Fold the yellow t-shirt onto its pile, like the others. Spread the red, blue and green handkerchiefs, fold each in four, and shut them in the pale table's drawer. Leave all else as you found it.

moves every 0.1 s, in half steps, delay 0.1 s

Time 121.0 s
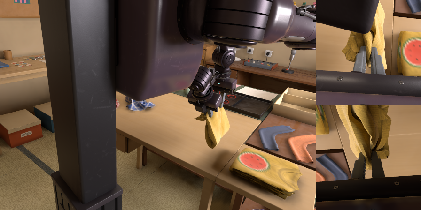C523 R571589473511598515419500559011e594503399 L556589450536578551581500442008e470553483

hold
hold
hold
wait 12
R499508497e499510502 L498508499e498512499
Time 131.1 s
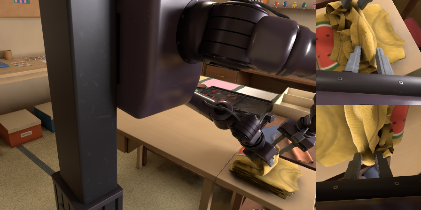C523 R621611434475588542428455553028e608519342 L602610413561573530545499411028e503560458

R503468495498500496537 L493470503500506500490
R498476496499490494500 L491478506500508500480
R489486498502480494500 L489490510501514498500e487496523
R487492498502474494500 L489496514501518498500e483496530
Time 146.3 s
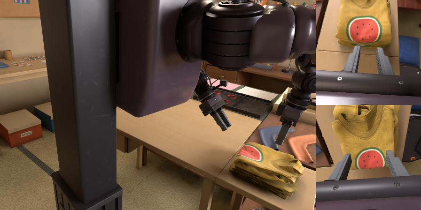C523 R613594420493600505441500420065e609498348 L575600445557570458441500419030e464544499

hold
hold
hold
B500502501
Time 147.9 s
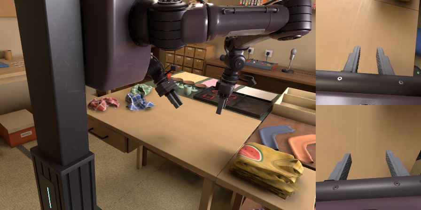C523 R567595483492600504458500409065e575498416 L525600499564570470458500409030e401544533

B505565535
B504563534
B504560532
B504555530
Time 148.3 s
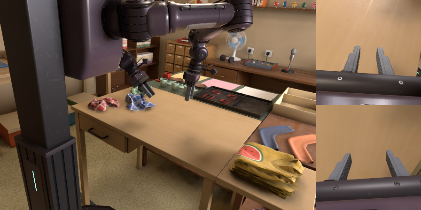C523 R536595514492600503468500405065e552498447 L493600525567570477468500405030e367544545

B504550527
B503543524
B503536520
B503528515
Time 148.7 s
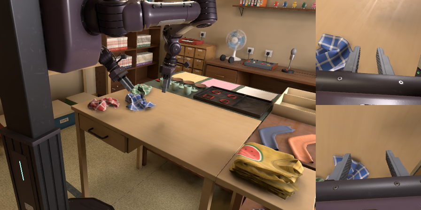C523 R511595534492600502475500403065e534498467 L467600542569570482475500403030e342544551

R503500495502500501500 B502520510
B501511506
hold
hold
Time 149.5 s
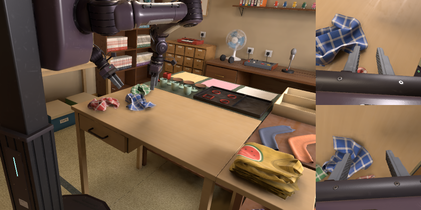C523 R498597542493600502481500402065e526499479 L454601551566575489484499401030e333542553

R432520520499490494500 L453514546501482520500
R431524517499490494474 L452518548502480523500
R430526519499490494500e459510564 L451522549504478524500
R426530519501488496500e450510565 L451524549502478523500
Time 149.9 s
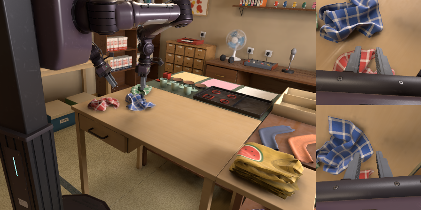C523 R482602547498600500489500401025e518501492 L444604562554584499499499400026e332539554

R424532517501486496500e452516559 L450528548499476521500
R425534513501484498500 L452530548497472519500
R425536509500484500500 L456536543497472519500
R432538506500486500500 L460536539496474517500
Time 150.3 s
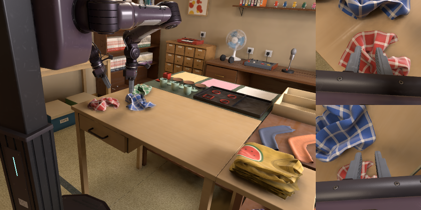C523 R466609551500600500500500400024e508506504 L433611573540592507519499402026e333538554

R436536503502486501500 L464538534497476515500
R442534501502488501500 L466536530498478513500
R449532498500490500500 L469534525497480512500
R456526498500490500500 L477530521498484511500
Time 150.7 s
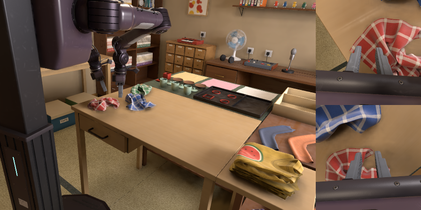C523 R452618552500600500510500400024e499512510 L425620581528596510536499407026e335540554

R475514498 L488516511
L496504502501498503500
L499498497
hold
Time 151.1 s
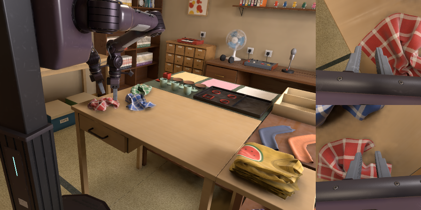C523 R447621552500600500513500401024e496513512 L422623584523597511541500409026e336540554

hold
hold
L501498498
R504500498
hold
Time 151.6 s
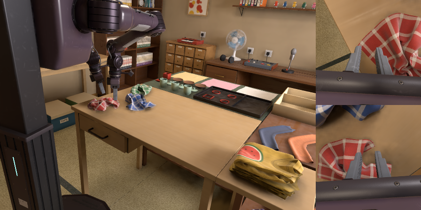C523 R447621552500600500513500401024e496513512 L422623584523597511541500409026e337540554

hold
L501498498
hold
R499502497 L501502498499498502500
R499510497 L501508498498498503500
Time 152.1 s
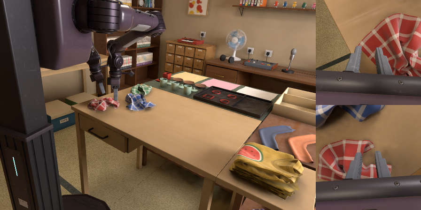C523 R448621552500600500513500401024e497513512 L423624584523597511542500409026e337540555

R500516500 L501514498497500508500
R500520500 L501516498496500509500
R498524499 L501518498496500509500
R498526499 L501520498496500509500
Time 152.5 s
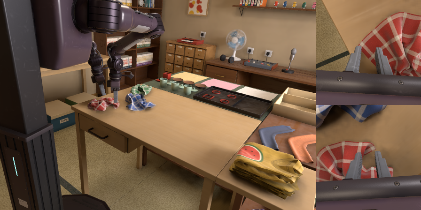C523 R447626553500600500513500401024e495516512 L423627584517598508542500409026e343541555

R498524499 L502518497495500511500
R498522499e487510506 L501518498495500511500
R500520500 L501516498496500509500e536496507
R500518500 L499514497496500507500
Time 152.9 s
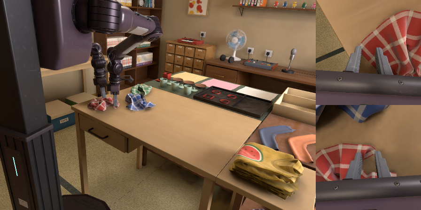C523 R447631553500600500513500401024e493519513 L423632584509600504542500409026e350542556

R498512499 L499508497497500505500
L499502497
R499500497
hold
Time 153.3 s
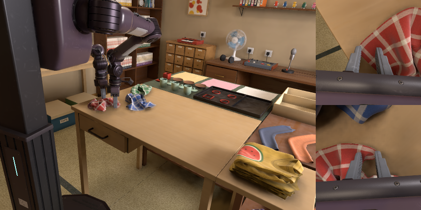C523 R447633553500600500513500401024e492520513 L423633584507600502542499409026e352541556

hold
R499500497
R501504498 L501502498
R501506498
R499508497
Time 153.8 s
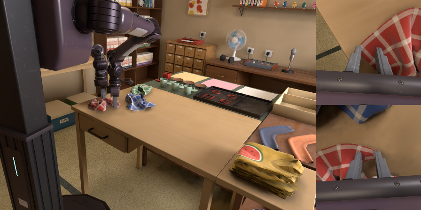C523 R447634553500600500513500401024e492521513 L423634584507600503542499409026e353542556

R501510496 L499500497
L498502499
R502508497 L500502500
L500502500
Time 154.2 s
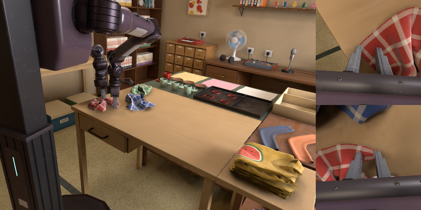C523 R447634553499600501513501401024e492521513 L423634584507600503542499409026e353542556

hold
R501506496
hold
R501508498 L499504497
R502508497498500499497 L499504497500500500496
hold
L499502497
R501506496
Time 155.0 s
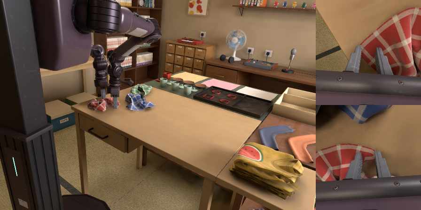C523 R447634553499600501513501401024e492521513 L423634584507600503542500409026e353542556

R501506496
L499504497
R502506494498498499497 L499504497500500500497
hold
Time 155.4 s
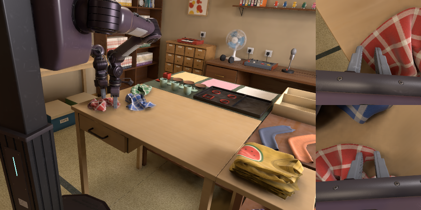C523 R447634554499600501513501401018e492521513 L423634584507600503542500409020e353542556

R502508494498500499500
hold
R502508494498500499497 L499502497500500500496
hold
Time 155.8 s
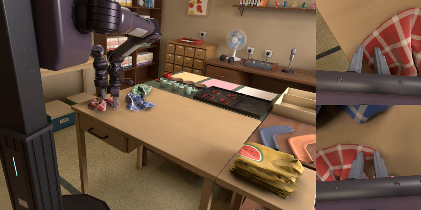C523 R447634554499600501513501401015e492521513 L423634584507600503542500409016e353542556

L499504497
hold
R502506494498500499497 L499504497500500500496
R502508494
hold
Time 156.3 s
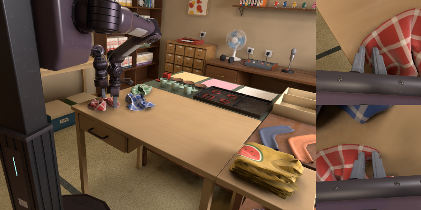C523 R447634554500600502513502401013e492521513 L423634584506600503542500409013e353542556

hold
R503508492497500498497 L499504494500500500497
hold
hold
hold
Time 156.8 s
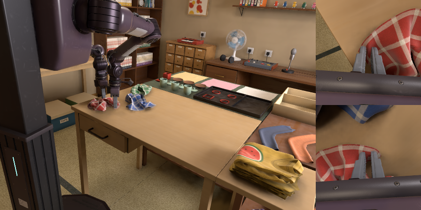C523 R447634554500600501513501401010e492521513 L423634584507600503542500409009e353542556

R503508492497500501495 L499504497500500500495
R503508492497500501495 L498504496500500500495
hold
R503510495
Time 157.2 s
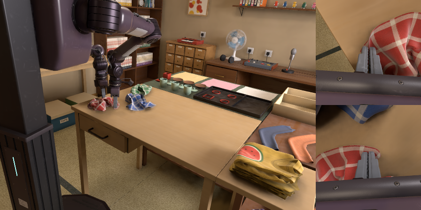C523 R447634554499600501513501401001e492521513 L423634584507600503542500409002e353542556

hold
R503508492
hold
R503508495
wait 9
R502510494
hold
hold
hold
R503508495
hold
hold
hold
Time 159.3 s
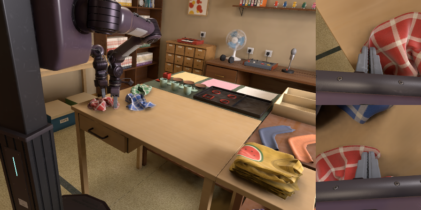C523 R447634554499600501513501401001e492521513 L423634584507600503542500409002e353542556

hold
hold
R502510494
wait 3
L499506497
R503508495
L498504496
R503510495
hold
hold
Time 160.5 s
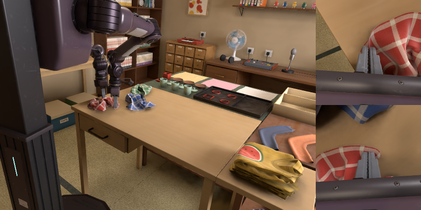C523 R447634554499600501513501401001e492521513 L423634584507600503542500409002e353542556

R502508494
hold
L498506496
hold
R503510495
L498504496
hold
R502508494 L499506497
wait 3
L498504496
R503510495
hold
hold
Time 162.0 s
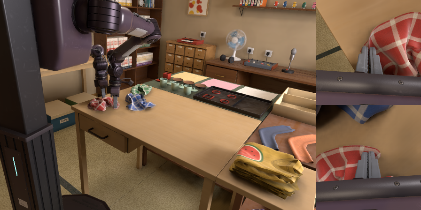C523 R447634554499600501513501401001e492521513 L423634584507600503542500409002e353542556

L499506497
R503508492
hold
R503508495
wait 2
R501478496499504497500
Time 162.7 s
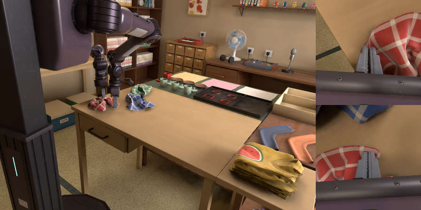C523 R447634554499600501513501401001e492521513 L423634584507600503542500409002e353542556

R503460492498508496500
R501466496498514499500
R499486494500520500540
R501492496500524500540
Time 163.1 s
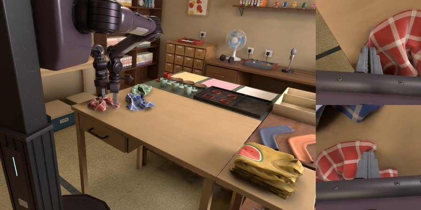C523 R447628553501600500502500400000e494519512 L423634584507600503542500409002e353542556

R501492496500526500540
R499492494500528500540
R499494494500528500529
R499494497500530500500
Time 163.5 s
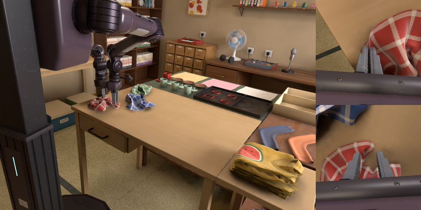C523 R447626552500600500482500402044e496520511 L423634584507600503542500409002e353542556

R501494496500532500500
R501494496500534500500
R499494494500534500500e500502500
R500494493501532498500
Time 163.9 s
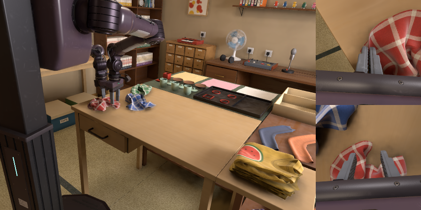C523 R447625551500600500457500410045e497521510 L423634584507600503542500409002e353542556

R501494496501534498500
R501496496500534500500
R502496494500534500500
R502496494500534500500
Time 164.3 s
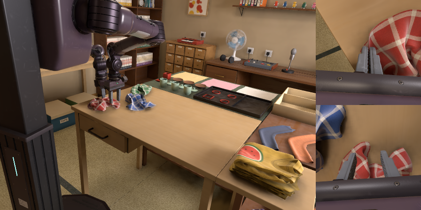C523 R447624550501600500435501424045e498523509 L423634584507600503542500409002e353542556

R501498496500534500500
R501498496500532500500
R501498496500532500500
R501498496500530500500
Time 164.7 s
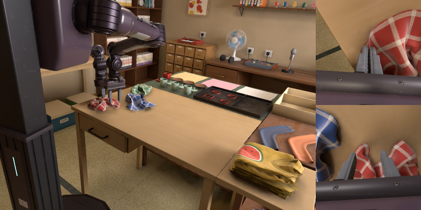C523 R447624550501600500418501443045e499525508 L423634584507600503542500409002e353542556

R502498497500528500500
R503500495500528500500
R502500497500528500500
R502498497502524501500e500500500
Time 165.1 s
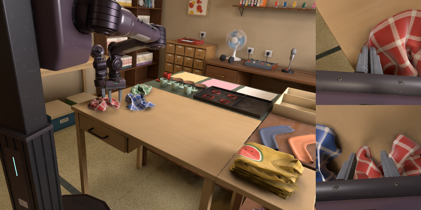C523 R447624549501600499407500463045e500527507 L423634584507600503542500409002e353542556

R501498496502522501500
R501498496500520500500
R502500497500518500500
R501500498500510500500
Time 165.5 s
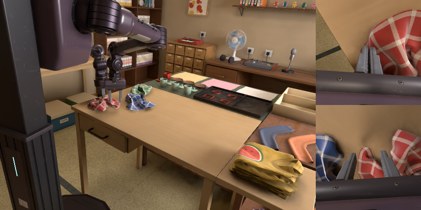C523 R448624549501600500403501478045e500527506 L423634584507600503542500409002e353542556

R498500499500504500500
hold
hold
R500506500
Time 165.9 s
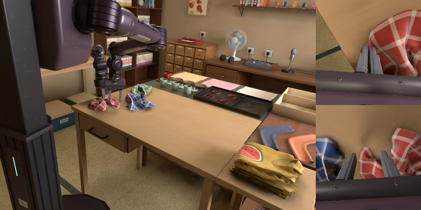C523 R448624549501600500402501480045e500527506 L423634584507600503542500409002e353542556

R502516501
R502522504
R503524507
R503526507
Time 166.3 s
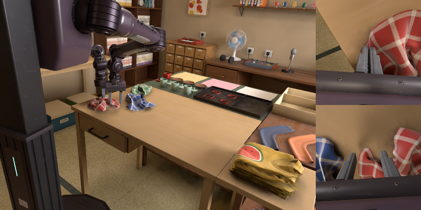C523 R448628550501600500402501480045e499530506 L423634584507600503542500409002e353542556

R503524507
R501520506
R501518503
R502510501
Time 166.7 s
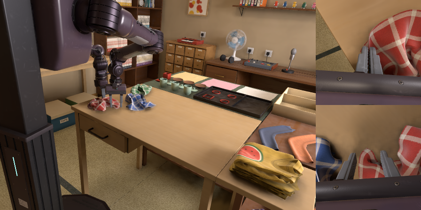C523 R448633551501600500402500479045e497532506 L423634584507600503542500409002e353542556

hold
hold
hold
R499500497
R499504497
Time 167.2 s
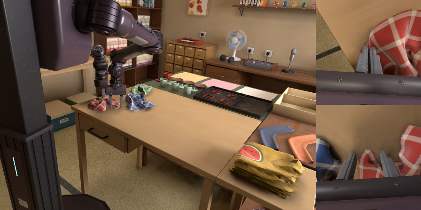C523 R448634552501600500402501479045e497532506 L423634584507600503542500409002e353542556

R498506499
R500504500
R501504498
R501506498
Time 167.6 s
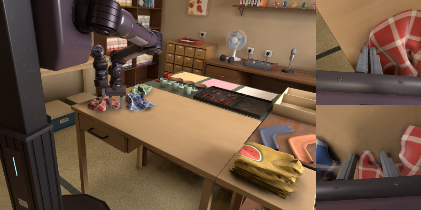C523 R448635552500600500402500479045e496533506 L423634584507600503542500409002e353542556

hold
R501506498500500500500
R501506498500500500495
R501504498
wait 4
R501502498
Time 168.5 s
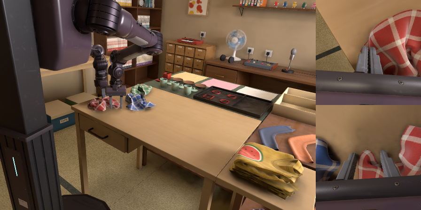C523 R448635552500600500402500479045e497533506 L423634584507600503542500409002e353542556

hold
R501504498
hold
R501504498500500500494
hold
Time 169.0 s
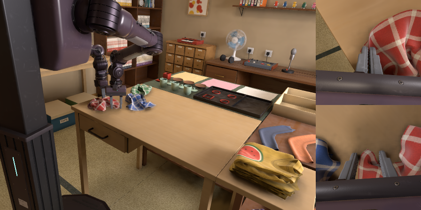C523 R448635552500600500402500479035e497533506 L423634584507600503542500409002e353542556

hold
hold
R502504497500500500493
hold
hold
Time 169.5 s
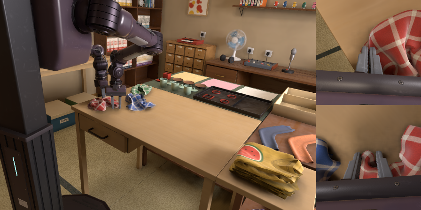C523 R448635552500600500402500479027e497533506 L423634584507600503542500409002e353542556

hold
R501504496500500500496
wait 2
R499506497
R499506497500500500494
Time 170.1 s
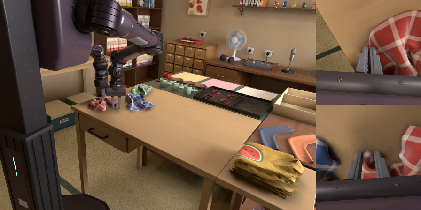C523 R448635552500600500402500479023e497533506 L423634584507600503542500409002e353542556

R501504496
hold
hold
R501504496500500500494
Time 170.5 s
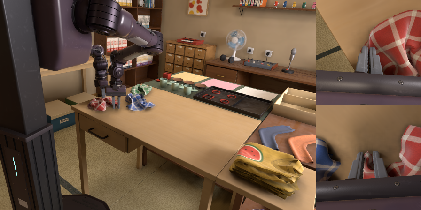C523 R448635552500600500402500479017e497533506 L423634584507600503542500409002e353542556

hold
hold
hold
R501504498500500500494
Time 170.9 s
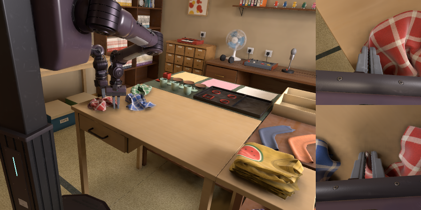C523 R448635552500600500402500479011e497533506 L423634584507600503542500409002e353542556

R501504498500500500494
hold
hold
hold
R500502500
hold
hold
hold
R500504500
hold
hold
R500502500
hold
hold
R500504500
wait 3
R500502500
hold
hold
R500504500
hold
hold
R500502500
hold
hold
R500504500
hold
hold
R500502500
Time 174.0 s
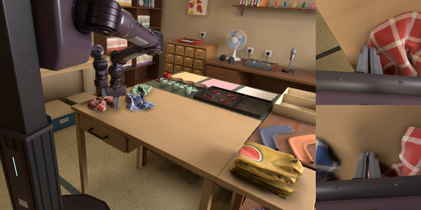C523 R448635551500600500402500479003e497533506 L423634584507600503542500409002e353542556

hold
hold
R500504500
hold
hold
R500502500
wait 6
R500504500
hold
R500502500
hold
hold
R500504500
hold
hold
R500502500
hold
hold
hold
R501486498500492500500 L498490496
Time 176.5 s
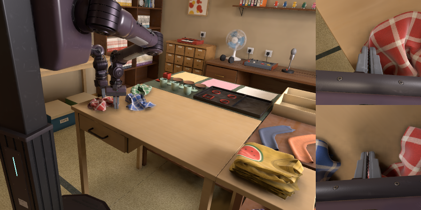C523 R448635551500600500402500479003e497533506 L423634584507600503542500409002e353542556

R501468498500484500500 L496474495
R499458497500480500500 L499466494
R500460493500478500500 L498464492500502500500
R503462492500476500500 L498464489
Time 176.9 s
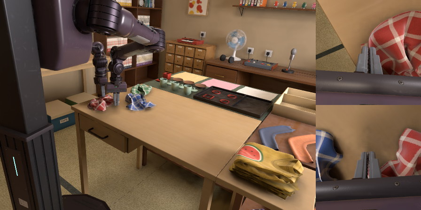C523 R449627551500600500406500465003e499529506 L423628583507600503541500409002e351540557

R502464494500474500500 L498464489500502500500e498480511
R503468495501472498500 L498466489e498470513
R504470493501472498500 L497466486502500501500e497470512
R505474492501472498500 L495466482504498501500e492468512
